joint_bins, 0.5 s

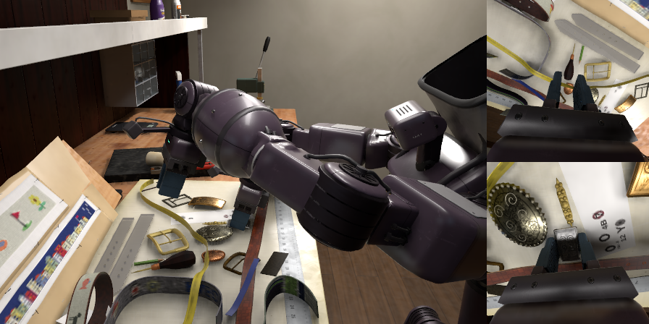R joints 121 47 -67 109 -105 97 88, 690 7 44, 33 -1 -94, -2 -100 0, 35. L joints 142 71 -79 89 -90 96 68, 804 228 219, 34 12 -93, 35 -94 1, 23. Torso joints 82. Camera 598 988 532, 8 -94 -32, -100 -8 -1

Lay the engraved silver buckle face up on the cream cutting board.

136 146 141 132 145 137 117 70 128 128 128 128 128 128 128 62 128
